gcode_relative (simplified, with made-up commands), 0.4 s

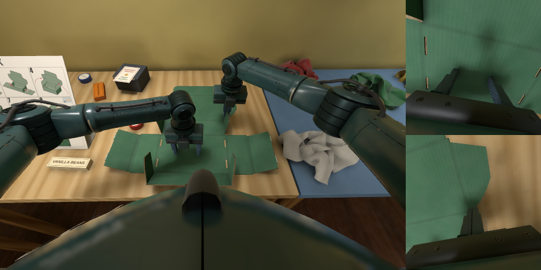R 595 -92 37, 6 1 -100, -2 -100 -1, 0. L 435 54 15, 1 0 -100, -3 -100 0, 67. Base. Head 0 52. Camera 101 0 527, 62 0 -79, 0 -100 0

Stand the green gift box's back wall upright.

T1 G91 G1 X-15.8 Y0.7 Z22.3 A0.0 B-3.3 C0.0 S5.0
T2 G91 G1 X0.0 Y0.0 Z0.0 A0.0 B0.0 C0.0 S67.6
